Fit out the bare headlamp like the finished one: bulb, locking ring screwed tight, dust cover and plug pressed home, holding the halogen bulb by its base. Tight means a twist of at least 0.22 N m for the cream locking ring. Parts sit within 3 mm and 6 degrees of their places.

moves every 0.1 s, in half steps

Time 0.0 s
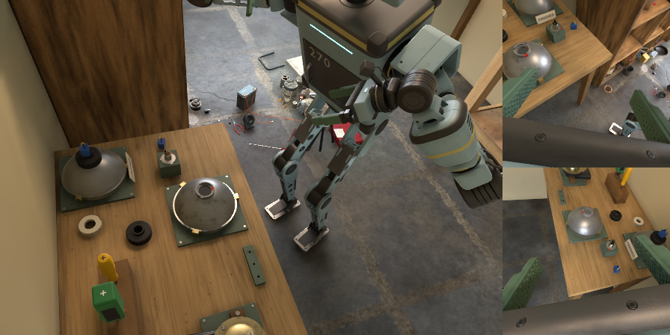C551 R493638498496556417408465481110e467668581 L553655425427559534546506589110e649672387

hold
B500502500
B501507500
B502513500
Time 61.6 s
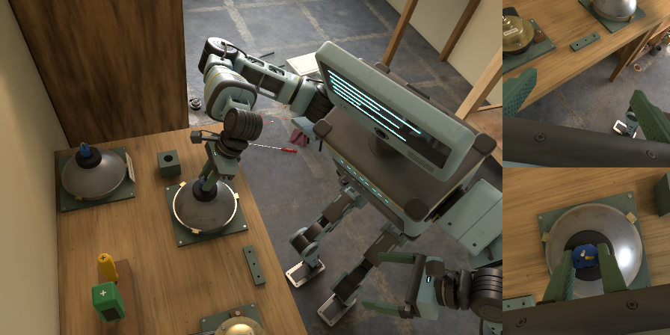C551 R484708402460591486468500595027e488669484 L577687331427559535547505588110e671705289

hold
hold
hold
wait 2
R500486500
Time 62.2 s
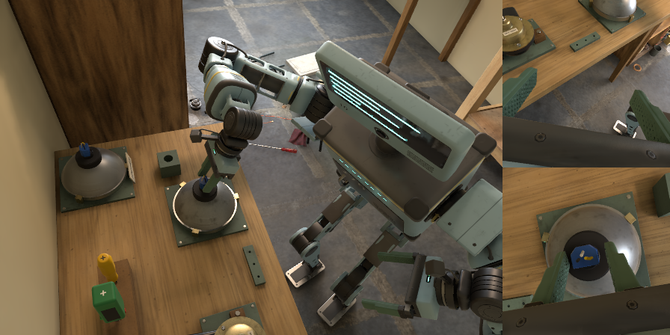C551 R483708402460591486468500595043e488669484 L577687331427559535547505588110e671705289

R502468501500500500540
R501444510500500500540e510472506
R500428522500500500540
R502428549500500500540
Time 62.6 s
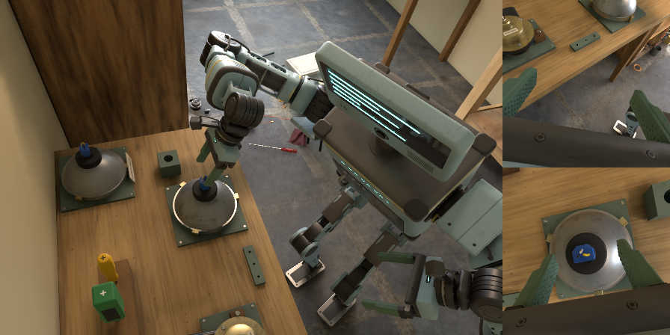C551 R484697405460591486468500595077e490664485 L577687331427559535547505588110e671705289

R504436571500500500533
R504442579
R504450571
R503464552
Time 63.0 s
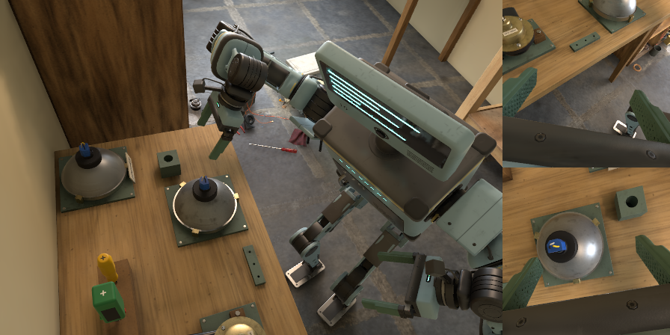C551 R484684421460590485468501595110e494664498 L577687331427559535547505588110e671705289

R501478532
R500490514
R500496504
hold
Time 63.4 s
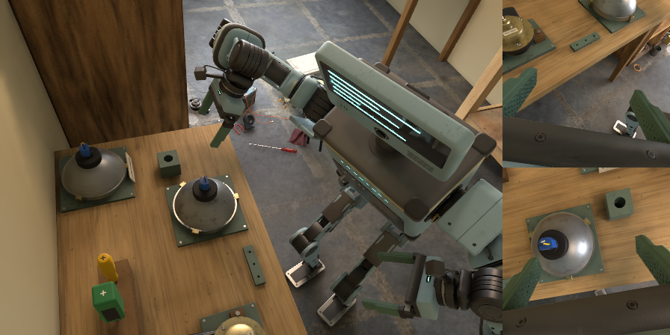C551 R484680425460591486468501595110e495664501 L577687331427559535547505588110e671705289

hold
hold
hold
hold
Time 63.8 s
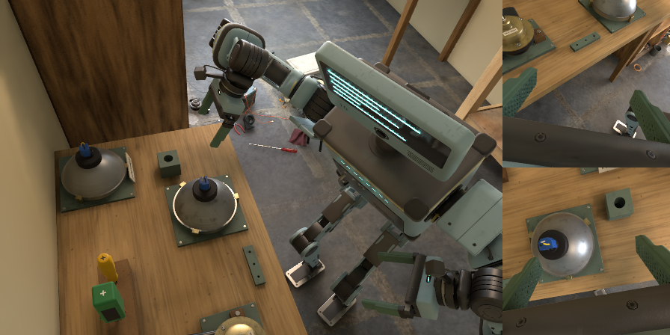C551 R484680425460591486468501595110e495664501 L577687331427559535547505588110e671705289

hold
hold
hold
hold
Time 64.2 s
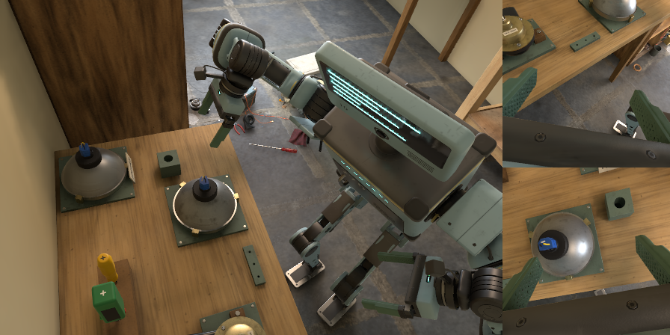C551 R484680425460591486468501595110e495664501 L577687331427559535547505588110e671705289

done
